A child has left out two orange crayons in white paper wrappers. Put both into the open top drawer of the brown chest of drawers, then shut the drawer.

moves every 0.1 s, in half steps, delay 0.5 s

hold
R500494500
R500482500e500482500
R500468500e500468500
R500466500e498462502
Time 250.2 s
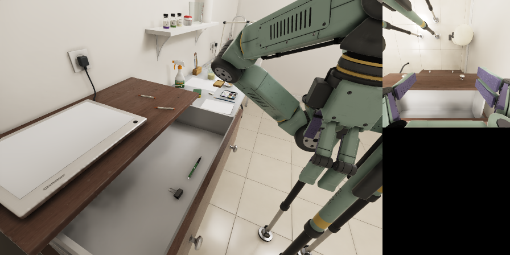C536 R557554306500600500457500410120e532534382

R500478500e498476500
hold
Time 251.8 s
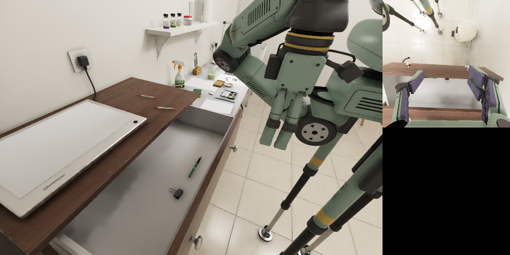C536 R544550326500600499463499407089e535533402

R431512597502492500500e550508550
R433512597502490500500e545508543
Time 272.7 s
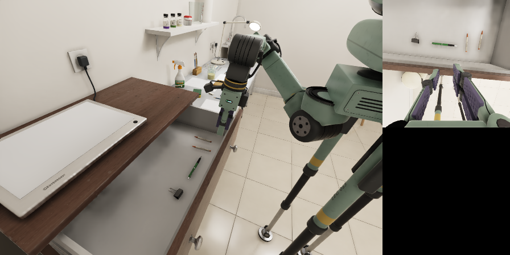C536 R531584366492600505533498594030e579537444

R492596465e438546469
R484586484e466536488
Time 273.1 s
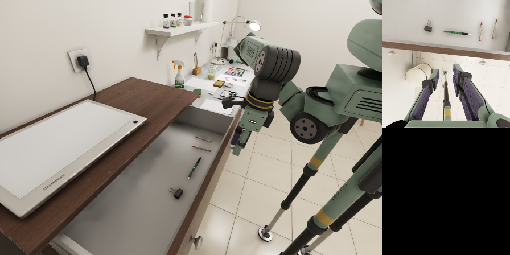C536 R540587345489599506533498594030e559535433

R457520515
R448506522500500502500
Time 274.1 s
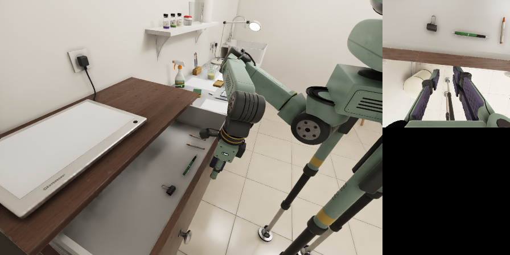C536 R523609345484598508534498594030e547547429

R403494546509498521500
R412492543508500519500
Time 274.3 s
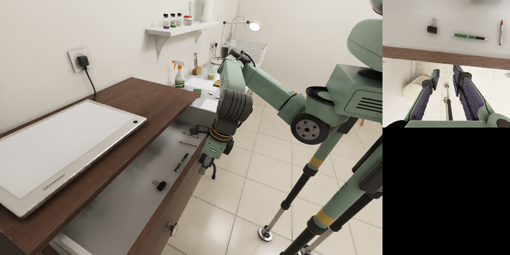C536 R514609349480597510533498594030e548549431

R424492537508500515500
R439494529507498511500
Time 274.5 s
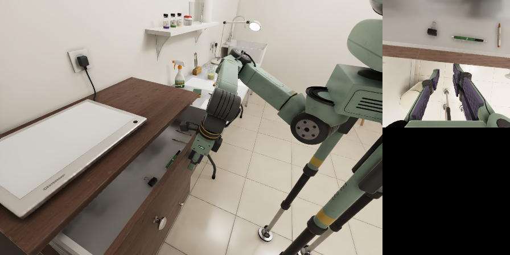C536 R505610354474596512534497594030e549549432

R452492522
R458492519
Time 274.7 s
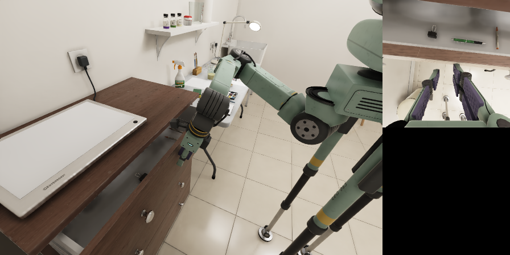C536 R496610358469594515534496594030e549549432

R460492519503500506500
R460494519
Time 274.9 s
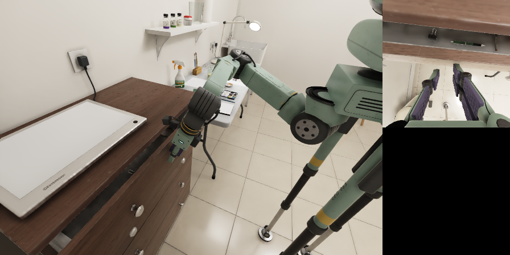C536 R488610362465592517534496594030e550549433

R464494518
R472494515
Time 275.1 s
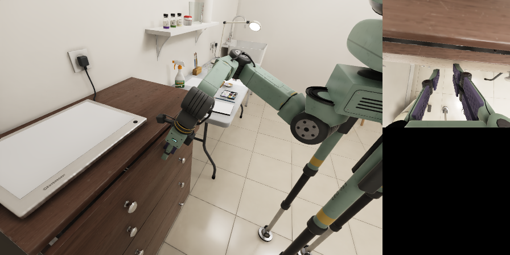C536 R483610364463591518534496594030e549549433

R479494511
hold
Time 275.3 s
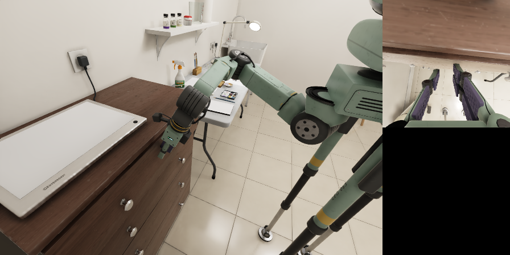C536 R480610365463591518534496594030e549550432

hold
R496488502503498506540
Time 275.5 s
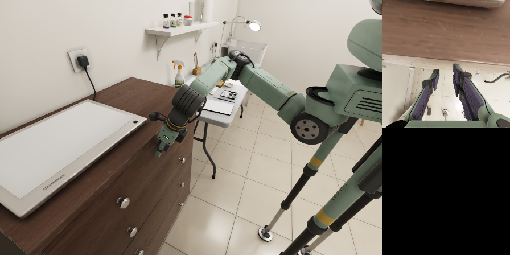C536 R477610367462591518535496594030e549550432

R515482494503496506540
R542474481502496504540
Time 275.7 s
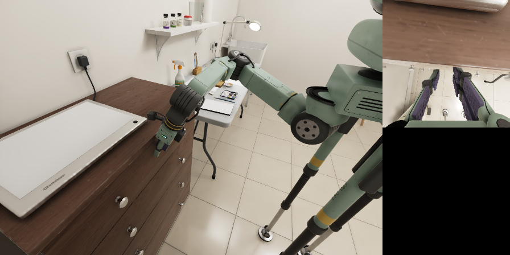C536 R476610367463591518535496594030e548551432

R569474468502498502540
R576474461500500500536
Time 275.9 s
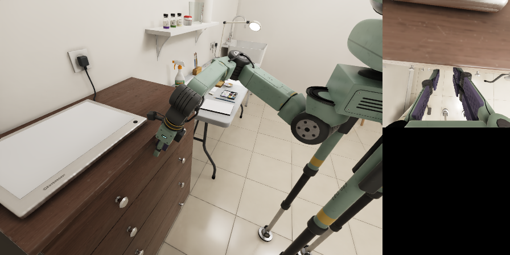C536 R476610367463591518535496594030e548551432

R574476465500500498500
R565478470e501488494
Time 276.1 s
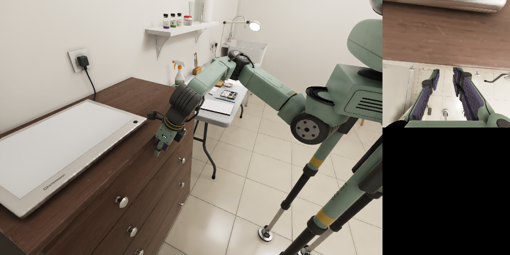C536 R476609367462591518535496593033e548550432

R555482473500500496500e499490494
R540488479
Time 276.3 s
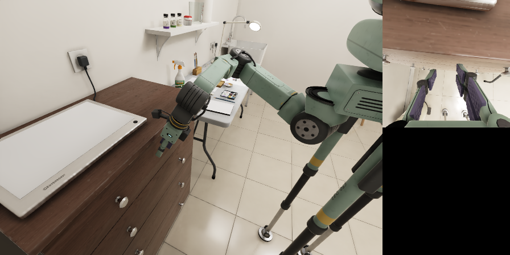C536 R482606365461590518534496594048e549548432

R527490487
R515494492
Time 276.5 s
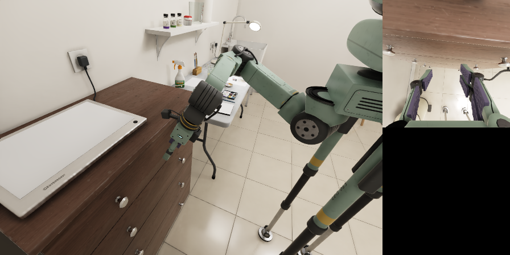C536 R490604361461590518534496594066e551546432

hold
hold
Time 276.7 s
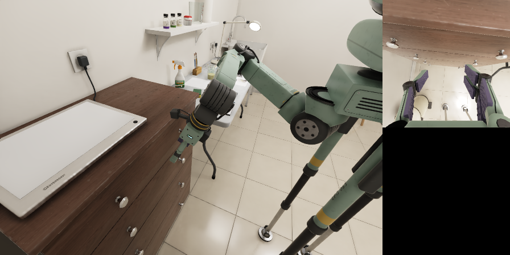C536 R496601358461590518534495594080e551544431

hold
hold
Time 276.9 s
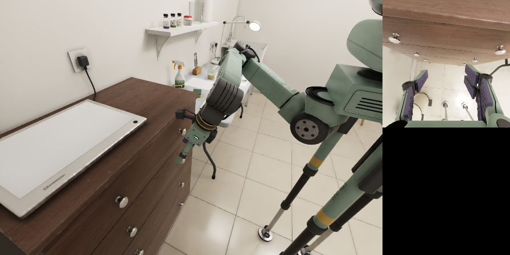C536 R500600356462591518534495594080e551543431

hold
hold
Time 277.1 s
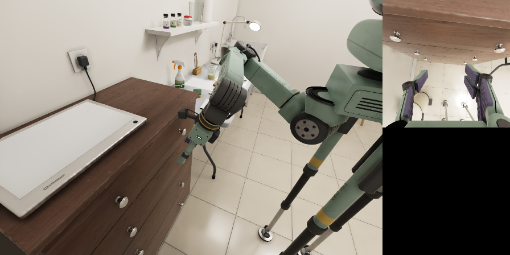C536 R501600355463591518534495594080e551542430

hold
hold
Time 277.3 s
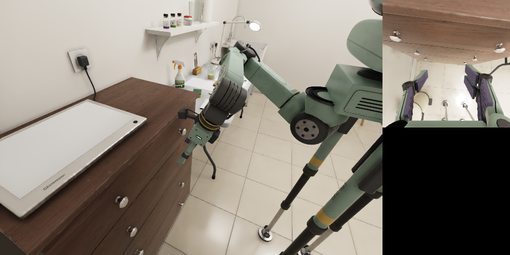C536 R501600355463591518534495594080e551542430

hold
hold
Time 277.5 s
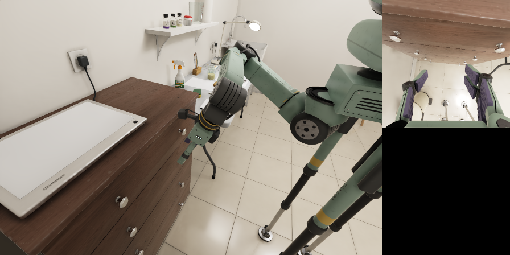C536 R501600355463591518534495594080e551542430

hold
hold
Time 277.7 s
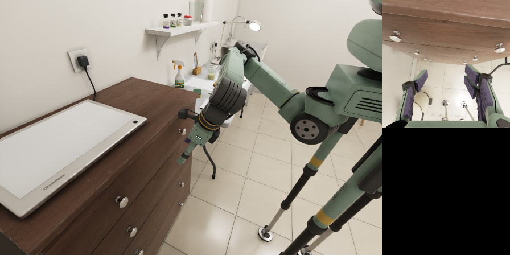C536 R501600355463591518534495594080e551542430

hold
hold
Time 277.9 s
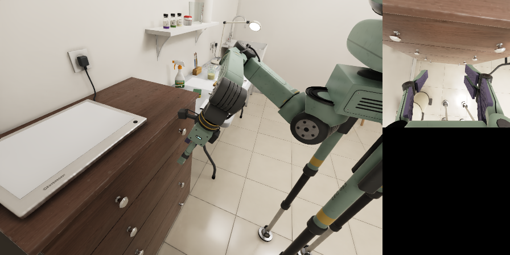C536 R501600355463591518534495594080e551542430

done
